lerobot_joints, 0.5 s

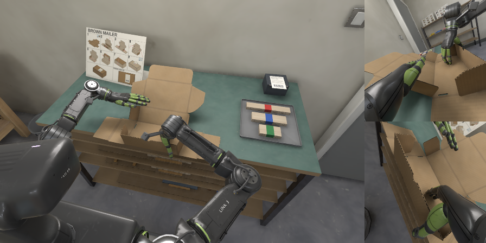R joints 76 34 -71 105 66 -81 34, 481 -74 827, -14 -10 -98, 82 55 -18, 96, tips 16 -9 123, 21 106 124, 4 110 124, -13 107 121, -28 104 102. L joints 73 21 -41 32 109 -88 -66, 617 146 862, -12 -49 -87, -28 85 -44, 29, tips 55 -104 75, 26 -141 100, 4 -154 102, -17 -144 97, -40 -123 85. Torso joints 278. Base. Camera -10 -272 1564, 66 17 -73, 23 -97 -2
{"right_j1.pos": 75.9, "right_j2.pos": 34.2, "right_j3.pos": -71.5, "right_j4.pos": 105.3, "right_j5.pos": 66.0, "right_j6.pos": -80.8, "right_j7.pos": 33.8, "right_grip.pos": 100, "right_thumb_x.pos": 16.0, "right_thumb_y.pos": -8.6, "right_thumb_z.pos": 122.7, "right_index_x.pos": 21.2, "right_index_y.pos": 106.0, "right_index_z.pos": 124.0, "right_middle_x.pos": 3.9, "right_middle_y.pos": 110.0, "right_middle_z.pos": 124.5, "right_ring_x.pos": -12.5, "right_ring_y.pos": 106.8, "right_ring_z.pos": 121.4, "right_little_x.pos": -28.0, "right_little_y.pos": 104.5, "right_little_z.pos": 102.2, "left_j1.pos": 73.1, "left_j2.pos": 21.3, "left_j3.pos": -40.9, "left_j4.pos": 31.8, "left_j5.pos": 109.5, "left_j6.pos": -87.8, "left_j7.pos": -66.4, "left_grip.pos": 30, "left_thumb_x.pos": 55.0, "left_thumb_y.pos": -103.7, "left_thumb_z.pos": 74.6, "left_index_x.pos": 26.2, "left_index_y.pos": -140.8, "left_index_z.pos": 100.4, "left_middle_x.pos": 3.9, "left_middle_y.pos": -153.7, "left_middle_z.pos": 101.8, "left_ring_x.pos": -17.5, "left_ring_y.pos": -144.4, "left_ring_z.pos": 97.2, "left_little_x.pos": -40.0, "left_little_y.pos": -122.8, "left_little_z.pos": 84.9, "t1.pos": 277.7, "forward.pos": 0.0, "left.pos": 0.0, "turn_left.pos": 0.0}

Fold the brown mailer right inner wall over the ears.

{"right_j1.pos": 75.6, "right_j2.pos": 33.5, "right_j3.pos": -72.2, "right_j4.pos": 103.7, "right_j5.pos": 67.2, "right_j6.pos": -81.7, "right_j7.pos": 33.2, "right_grip.pos": 100, "right_thumb_x.pos": 15.0, "right_thumb_y.pos": -7.6, "right_thumb_z.pos": 122.7, "right_index_x.pos": 21.2, "right_index_y.pos": 105.4, "right_index_z.pos": 123.8, "right_middle_x.pos": 4.4, "right_middle_y.pos": 105.1, "right_middle_z.pos": 126.7, "right_ring_x.pos": -12.7, "right_ring_y.pos": 106.4, "right_ring_z.pos": 121.9, "right_little_x.pos": -27.7, "right_little_y.pos": 104.7, "right_little_z.pos": 101.7, "left_j1.pos": 69.6, "left_j2.pos": 21.3, "left_j3.pos": -40.4, "left_j4.pos": 31.7, "left_j5.pos": 108.7, "left_j6.pos": -88.6, "left_j7.pos": -72.3, "left_grip.pos": 30, "left_thumb_x.pos": 55.7, "left_thumb_y.pos": -103.7, "left_thumb_z.pos": 74.9, "left_index_x.pos": 26.8, "left_index_y.pos": -142.8, "left_index_z.pos": 97.3, "left_middle_x.pos": 4.0, "left_middle_y.pos": -153.8, "left_middle_z.pos": 101.7, "left_ring_x.pos": -17.4, "left_ring_y.pos": -144.4, "left_ring_z.pos": 97.1, "left_little_x.pos": -40.0, "left_little_y.pos": -123.0, "left_little_z.pos": 85.5, "t1.pos": 277.4, "forward.pos": 0.0, "left.pos": 0.0, "turn_left.pos": 0.0}
